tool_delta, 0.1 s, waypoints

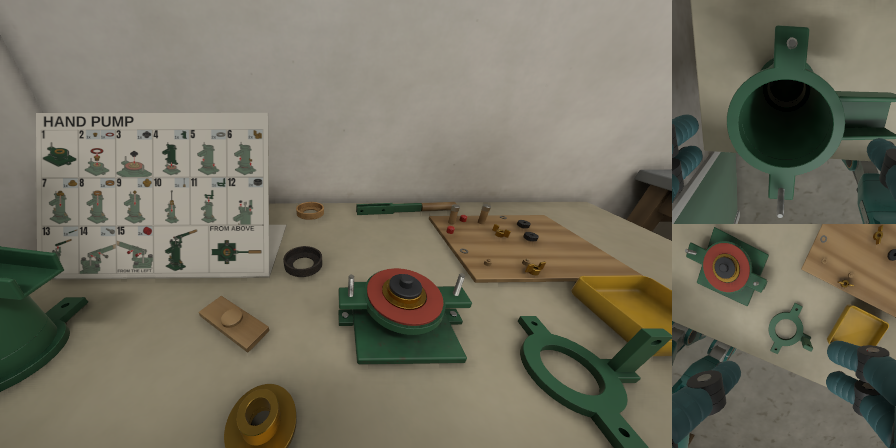R 247 -78 235, -1 100 1, 87 0 49, 58, tips 0 -38 145, 12 37 147, -12 37 147. L -422 87 184, -2 100 0, 100 2 2, 114, tips 0 66 146, 12 -65 146, -12 -64 146. Base. Head 0 30. Camera 310, 0 50 87, 100 0 0

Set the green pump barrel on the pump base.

R500500500499500501501t500500500i500500500m500500500 L502503512500500499501t500501500i500500500m500500500 B500501500 E501500
